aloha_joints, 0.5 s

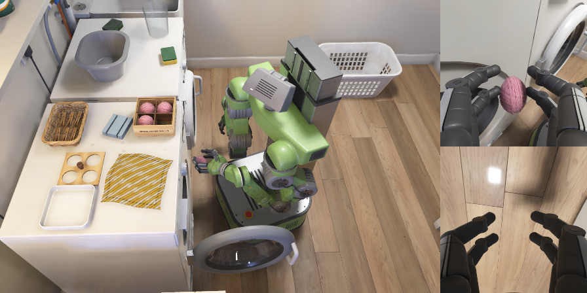R joints 104 -24 30 101 132 132 37, 9 -482 209, 0 -3 -100, 99 -17 0, 50, tips 18 -33 146, 18 33 147, -18 33 147, -18 -33 146. L joints -16 -50 68 130 77 -107 101, 329 -54 620, 42 -84 -35, -89 -45 0, 38, tips 18 27 147, 18 -27 146, -18 -27 146, -18 27 146. Torso joints 139. Base. Camera 584 843 1914, -22 -57 -79, -93 36 0
[-0.280, -0.877, 1.192, 2.270, 1.350, -1.861, 1.761, 0.30, 0.018, 0.027, 0.147, 0.018, -0.027, 0.146, -0.018, -0.027, 0.146, -0.018, 0.027, 0.146, 1.819, -0.425, 0.518, 1.769, 2.297, 2.312, 0.647, 0.40, 0.018, -0.033, 0.146, 0.018, 0.033, 0.147, -0.018, 0.033, 0.147, -0.018, -0.033, 0.146, 0.139, 0.000, 0.000, 0.000]

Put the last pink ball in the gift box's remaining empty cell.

[-0.242, -0.594, 1.641, 1.899, 1.730, -2.262, 2.215, 0.30, 0.018, 0.027, 0.147, 0.018, -0.027, 0.146, -0.018, -0.015, 0.144, -0.018, 0.015, 0.144, 1.819, -0.348, 0.374, 1.850, 2.279, 2.337, 0.630, 0.40, 0.018, -0.034, 0.146, 0.018, 0.033, 0.147, -0.018, 0.033, 0.147, -0.018, -0.034, 0.147, 0.142, 0.000, 0.000, 0.000]
